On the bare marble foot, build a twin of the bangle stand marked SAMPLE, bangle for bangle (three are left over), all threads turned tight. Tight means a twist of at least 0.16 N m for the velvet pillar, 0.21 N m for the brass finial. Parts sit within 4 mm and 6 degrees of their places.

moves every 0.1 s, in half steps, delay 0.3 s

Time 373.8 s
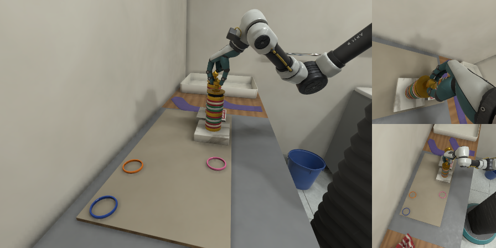C527 R532545432499600500430500572024t515527625i524566625m506566625r490543556l478542551e617540423

R504498498500394500500t500498500i500503500m500504500
R504496494498392498500t500499500i500501500
R504494492498398498500t500499500r500499501l500500501
R502494492498406500500t499499500i500501500m500501500r500498504l501498503
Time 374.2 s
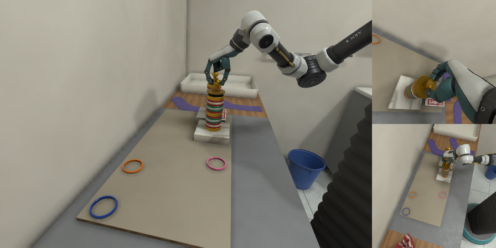C527 R532546432500600501409499540033t517522624i524570625m506570625r490543556l478542551e623536436

R500496492498410500500i500501501l500499503
R500496496498414500500i500502501r500499507l501498505
R498496498498416500500t499500500m501501500l500499503
R500496500498416500500
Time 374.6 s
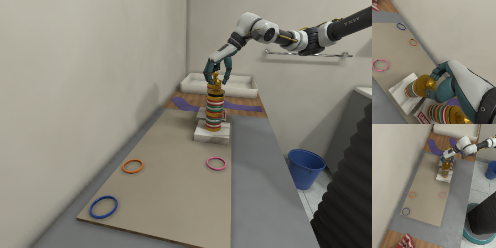C527 R533546432500600502404501471035t516521624i524571625m506572625r490541559l478540554e632505463

R500496498498412498500t499505500i500494500m500496500r500500503l500500503
R502496496498404498500
R502496494498404500500t500505500i500494500m500496500
R502496494498436500500t500504500i500499499m500496500l501500501
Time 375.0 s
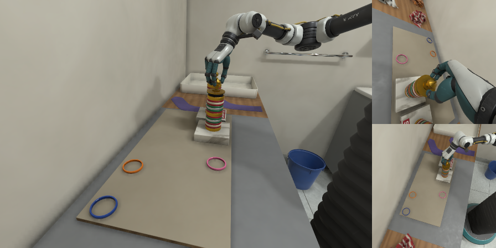C527 R533546432500600501428501431036t516521624i524572626m507572625r490541564l478539557e628505462

R502496496500484500500t500503499i500497499m500499500
R502496500502542500500t500510497i499495498m500497498r500500498l501500498
R504498502502578500500t501517495i499491498m500494497r500500497
R504496500502596500500t501518495l501500497
